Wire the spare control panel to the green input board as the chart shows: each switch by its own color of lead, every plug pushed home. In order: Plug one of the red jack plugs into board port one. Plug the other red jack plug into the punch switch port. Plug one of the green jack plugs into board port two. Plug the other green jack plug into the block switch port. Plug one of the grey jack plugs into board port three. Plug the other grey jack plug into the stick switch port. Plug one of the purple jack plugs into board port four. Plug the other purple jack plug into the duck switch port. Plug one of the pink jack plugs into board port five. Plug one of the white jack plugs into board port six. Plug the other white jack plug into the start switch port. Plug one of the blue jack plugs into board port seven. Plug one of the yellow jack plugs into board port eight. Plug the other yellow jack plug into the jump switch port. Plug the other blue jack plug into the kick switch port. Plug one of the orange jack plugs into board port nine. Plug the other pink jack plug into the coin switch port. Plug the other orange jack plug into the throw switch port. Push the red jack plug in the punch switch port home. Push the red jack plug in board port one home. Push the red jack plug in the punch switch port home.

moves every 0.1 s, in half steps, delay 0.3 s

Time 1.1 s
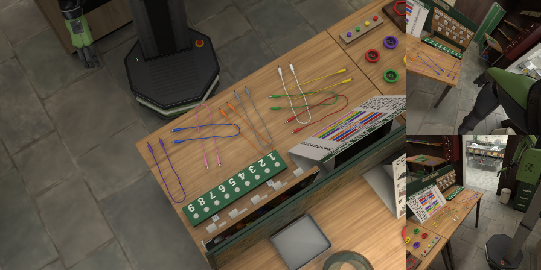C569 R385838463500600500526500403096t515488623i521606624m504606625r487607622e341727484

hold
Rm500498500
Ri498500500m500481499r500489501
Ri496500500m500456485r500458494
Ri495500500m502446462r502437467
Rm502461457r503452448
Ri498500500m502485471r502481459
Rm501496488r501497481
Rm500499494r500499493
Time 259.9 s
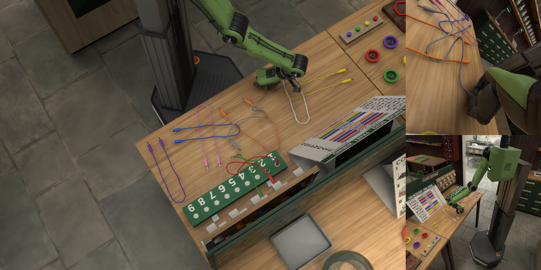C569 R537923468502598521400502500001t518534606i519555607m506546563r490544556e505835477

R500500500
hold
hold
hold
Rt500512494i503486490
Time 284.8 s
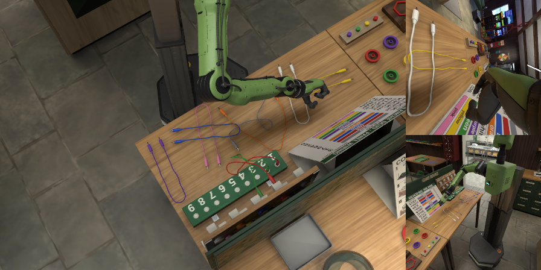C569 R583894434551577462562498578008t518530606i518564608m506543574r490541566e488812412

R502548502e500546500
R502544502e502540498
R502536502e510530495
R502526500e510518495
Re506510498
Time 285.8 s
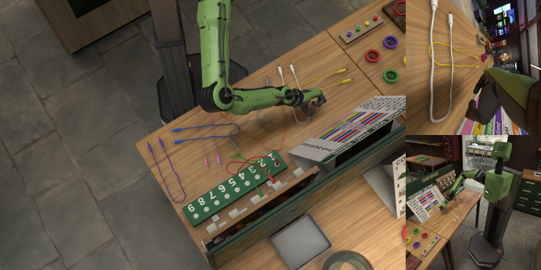C569 R583910434550578461562499578008t518530606i518564608m506543574r490541566e490830411

B495500494
R500500500 B485500480
B472501462
R492498497 B461502446
B452503436
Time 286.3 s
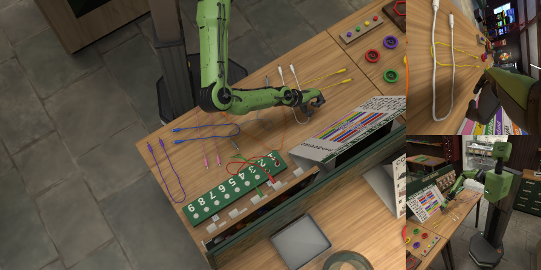C569 R579911431549578460564499577008t518530606i518564608m506543574r490541566e485830410

B448503432
B450503434
B455503440
B464502453
B475501469
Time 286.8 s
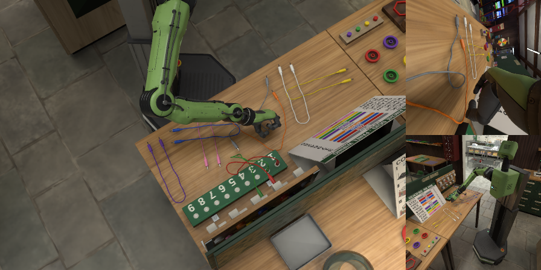C569 R534911410540578452578499563008t518530606i518564608m506543574r490541566e444830408

R506502502 B488501486
hold
hold
hold
hold
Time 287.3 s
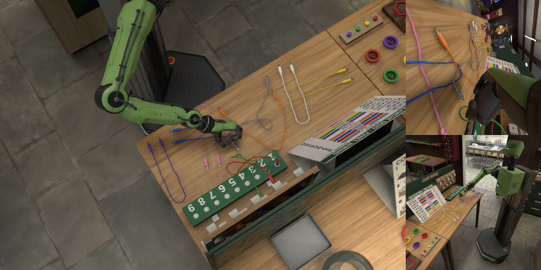C569 R503910402534577447585498552008t518530606i518564608m506543574r490541566e408830413

hold
hold
hold
hold
hold
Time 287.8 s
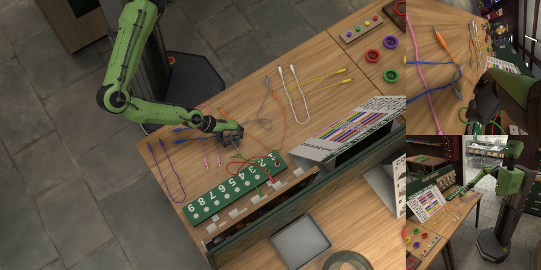C569 R504911402534577447585499553008t518530606i518564608m506543574r490541566e409830413

hold
hold
hold
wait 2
R502510500490498495500
R506522502479494491500
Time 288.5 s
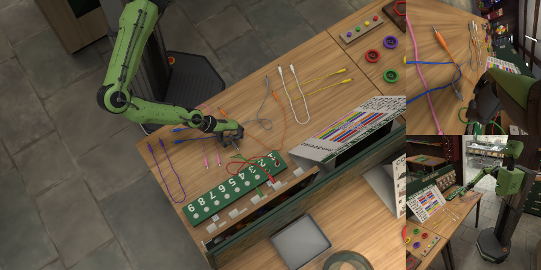C569 R505911402534577447585499553008t518530606i518564608m506543574r490541566e409830413

R508530503477494489500
R508534503479496491500
R504534504488498493500
R502532504496500494500
R500528502498502494500
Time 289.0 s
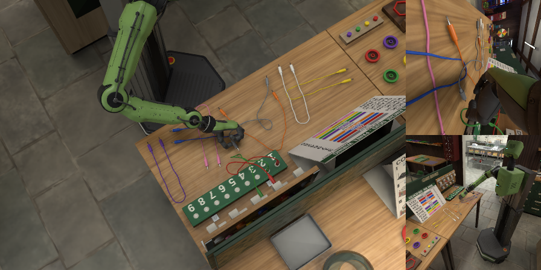C569 R506915402540568438583501555008t518530606i518564608m506543574r490541566e405841420

R500520500
R500510500
hold
Rt500499501i499501500
hold
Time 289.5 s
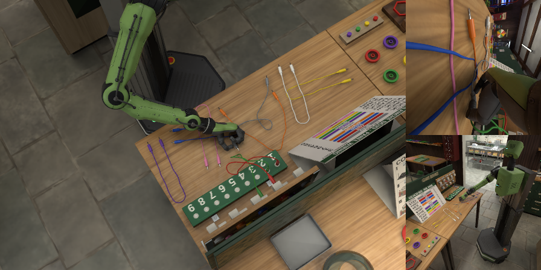C569 R506922402543563435584500555008t517530606i518563608m506543574r490541566e404854429

hold
R500506500t501499501
hold
R498506498
Rt502499501i500501501
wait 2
